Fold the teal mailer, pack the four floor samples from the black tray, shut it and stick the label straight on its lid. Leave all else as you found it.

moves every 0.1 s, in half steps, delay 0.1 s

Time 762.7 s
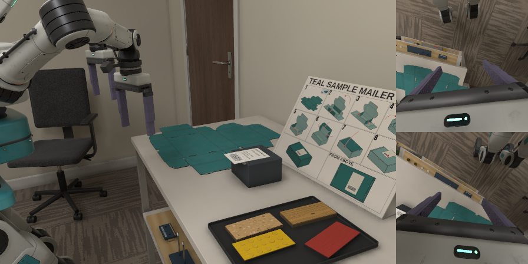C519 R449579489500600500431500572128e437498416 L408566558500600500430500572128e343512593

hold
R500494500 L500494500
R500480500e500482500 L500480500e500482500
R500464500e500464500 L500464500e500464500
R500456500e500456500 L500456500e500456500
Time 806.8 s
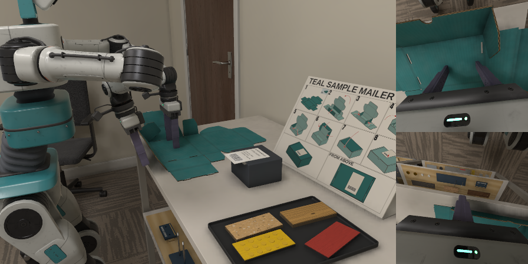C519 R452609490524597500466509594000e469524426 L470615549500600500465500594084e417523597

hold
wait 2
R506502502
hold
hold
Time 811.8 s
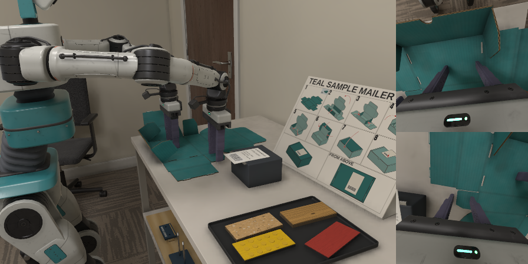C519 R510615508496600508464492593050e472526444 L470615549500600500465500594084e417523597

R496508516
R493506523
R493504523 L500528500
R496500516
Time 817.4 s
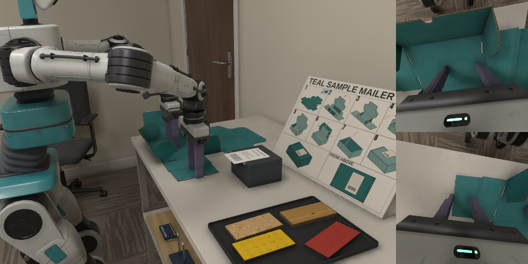C519 R492615483498600506465493593051e465522414 L470615549500600500465500594084e417524597

R498484510
R497480512
R497476514
R495474517506498502500
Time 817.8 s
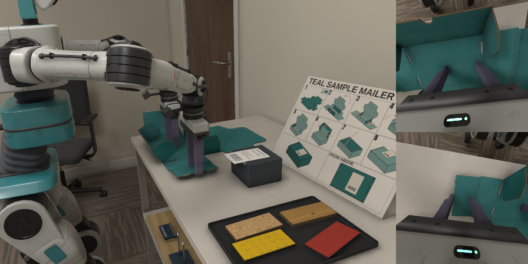C519 R492610483498600506465493593051e465521413 L470615549500600500465500594084e417524597

R494472521
R491470527e503484508
R491470533505500504500e504484510
R487472538e506488513
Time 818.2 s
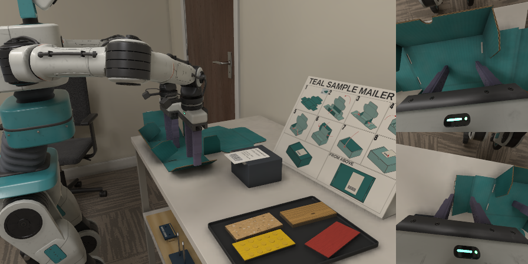C519 R491603486497600508465492593052e465517414 L470615549500600500465500594084e417523597

R486476542e507492516
R484488545e510492528
R484502545500500500500e513498533
R485516543496500499500e515504543
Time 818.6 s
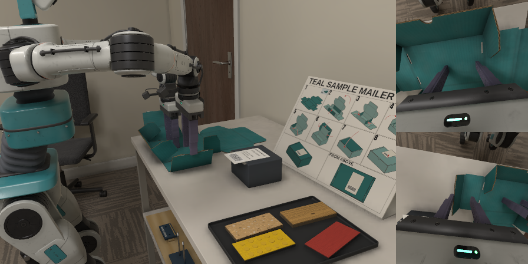C519 R489599493497600507465492593051e467515418 L470615549501600500465500594084e417524597

R486530540494498498500
R490538530492498499500
R496544516494498500463
R511544478494500500500
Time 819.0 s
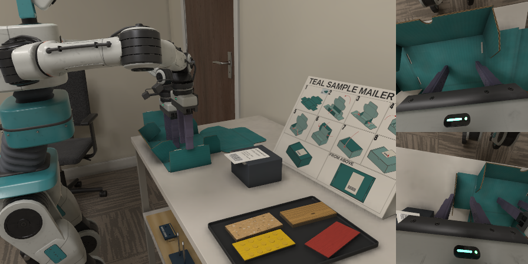C519 R486599501501600499464501593050e470514430 L470615549501600500465500594084e418524597

R524542445492500499460
R520542454496500500460
R509542484502500501468
hold
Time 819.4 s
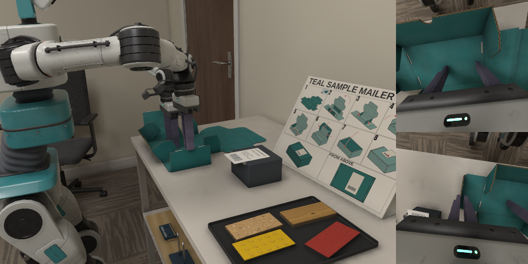C519 R488598493503600494465507593010e470514427 L470615549501600500465500594084e417524597

R503542497503500503500
hold
hold
R505534493497500501500
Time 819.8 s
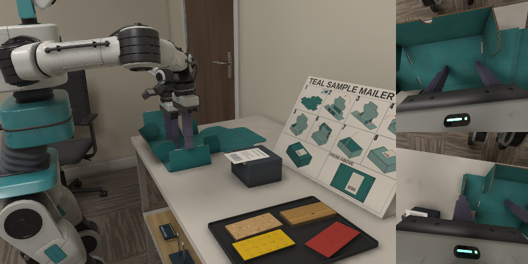C519 R488598494502600496465505593000e470514427 L470615549501600500465500594084e418524597

R505524493496500500500
R503508499492500499500
R499490508491500496500
R493472523489500496500e506476539
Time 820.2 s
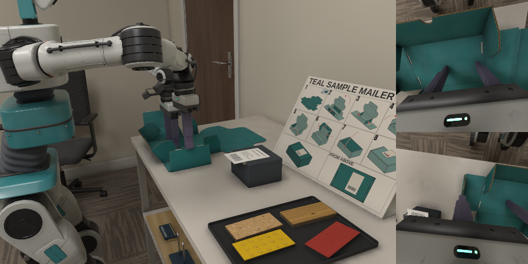C519 R488598494503600492465509593000e470513428 L470615549500600500465500594084e417524597

R490456535487500495500e506464556
R486458546483500495500
R484468552481500494500
R490482537489500496500
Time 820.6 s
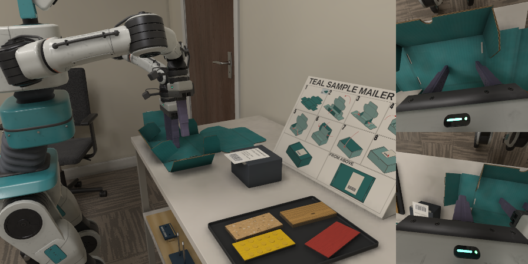C519 R484588504508597479466522591000e471507445 L470615549500600500465500594084e417523597

hold
hold
hold
hold
